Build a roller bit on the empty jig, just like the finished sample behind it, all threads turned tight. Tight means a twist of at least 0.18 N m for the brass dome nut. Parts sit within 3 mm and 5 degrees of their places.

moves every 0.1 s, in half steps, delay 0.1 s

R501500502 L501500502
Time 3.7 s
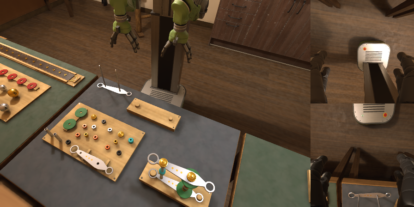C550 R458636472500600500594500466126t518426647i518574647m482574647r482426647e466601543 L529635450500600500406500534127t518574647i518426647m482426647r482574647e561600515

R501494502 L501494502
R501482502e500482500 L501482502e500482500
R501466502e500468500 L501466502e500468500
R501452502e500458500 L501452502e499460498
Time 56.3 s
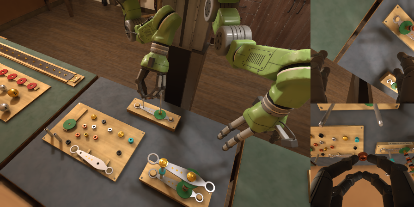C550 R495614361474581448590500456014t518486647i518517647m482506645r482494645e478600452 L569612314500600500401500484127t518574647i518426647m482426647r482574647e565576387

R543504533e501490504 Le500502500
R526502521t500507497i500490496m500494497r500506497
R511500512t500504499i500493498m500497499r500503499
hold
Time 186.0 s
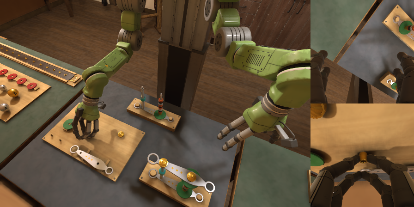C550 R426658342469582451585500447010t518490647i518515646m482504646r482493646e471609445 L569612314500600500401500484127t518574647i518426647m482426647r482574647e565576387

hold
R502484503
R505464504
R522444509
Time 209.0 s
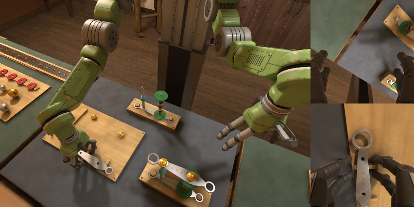C550 R431661321500600500548500588036t518475647i518526646m482526647r482474647e454575392 L569612314500600500401500484127t518574647i518426647m482426647r482574647e565576387

R501498504t500505500i500495500m500495500r500505500
Rt500505500i500495500m500495500r500505500
Rt500505500m500495500r500505500
Rt500505500i500496500m500498500r500505500
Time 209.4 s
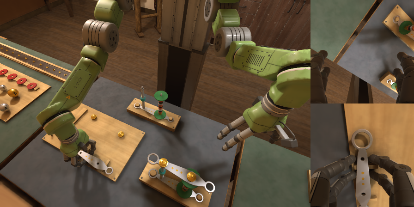C550 R431661321500600500548500588023t518481647i518520646m482521647r482480647e454575392 L569612314500600500401500484127t518574647i518426647m482426647r482574647e565576387

Rt500505500i500495500m500500499r500501500
Rt500505500m500500499r500500499
Rt500502499i500497499m500495499r500505499
Rt500507497i500490496m500487497r500513496
Rt500511494i500482492m500480493r500520492
Rt500513494i500480492m500478492r500522491
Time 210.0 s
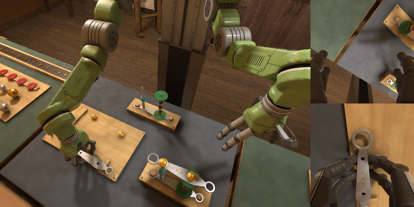C550 R431661321500600500548500588015t518486646i518517646m482520647r482482647e454575392 L569612314500600500401500484127t518574647i518426647m482426647r482574647e565576387

Ri500481492m500479492r500521491
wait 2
R501480504
R503460508
R516436518
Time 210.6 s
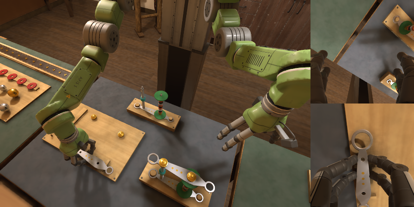C550 R431659321500600500548500588014t518486646i518516646m482520646r482483646e454576393 L569612314500600500401500484127t518574647i518426647m482426647r482574647e565576387

R531416532
R544408542
R549408545502498499500
R549412545
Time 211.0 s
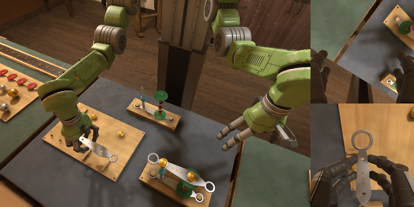C550 R439642328499600499548501588014t518486646i518516646m482520646r482483646e459584402 L569612314500600500401500484127t518574647i518426647m482426647r482574647e565576387

R549414545
R555418549
R560422553
R565436559
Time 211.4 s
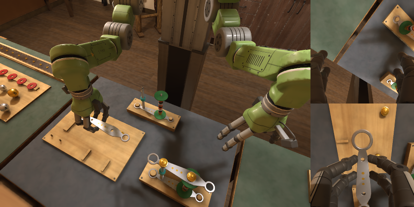C550 R450624338499600499547501588014t518486646i518516646m482520646r482483646e465585410 L569612314500600500401500484127t518574647i518426647m482426647r482574647e565576387

R572448566502498499500
R577468572
R581484574
R581496574
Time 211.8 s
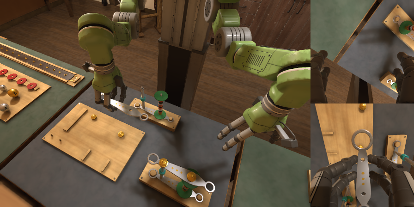C550 R466614352499600499546502589014t518486646i518516646m482520646r482483646e472581422 L569612314500600500401500484127t518574647i518426647m482426647r482574647e565576387

R580500573503498498500
R572502566
R562504559e511484554 Le499502498
R544504542
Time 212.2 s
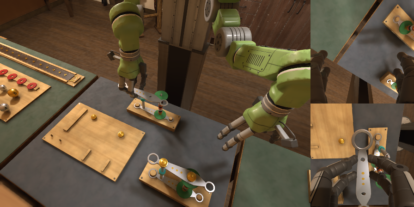C550 R483614366499600499546501589014t518486646i518516646m482520646r482483646e477580437 L569612314500600500401500484127t518574647i518426647m482426647r482574647e565576387

R528500527
R512500513
hold
hold
